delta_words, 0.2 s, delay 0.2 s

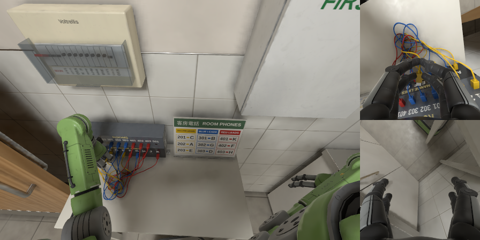R 535 673 191, 0 100 0, -72 0 69, 126, tips 18 -74 147, 18 74 147, -18 74 147, -18 -74 147. L -346 653 323, 0 100 0, -91 1 42, 0, tips 18 4 145, 18 -5 145, -18 -13 146, -18 11 146. Base. Camera 1654, 0 75 66, 100 0 0

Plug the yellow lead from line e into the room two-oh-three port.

R right 0 L left 40 down 2 away 46 tipaway 2 ccw 22t500472481i500539470m500543470r500458469
